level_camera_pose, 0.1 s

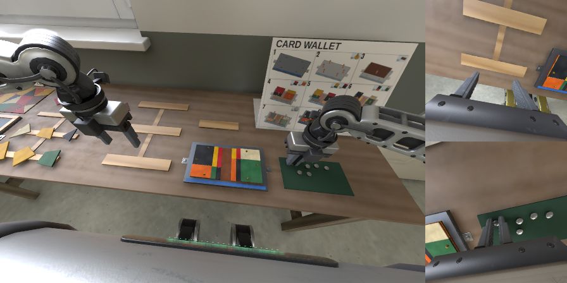R 265 415 221, 0 100 0, 99 0 -11, 13. L -248 311 227, -1 100 0, 99 1 -12, 72. Base. Head 5 54. Camera 434, 0 81 59, 100 0 0
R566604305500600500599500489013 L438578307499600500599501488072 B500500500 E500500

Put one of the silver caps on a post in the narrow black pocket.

R566603305500600500599500489000 E499500
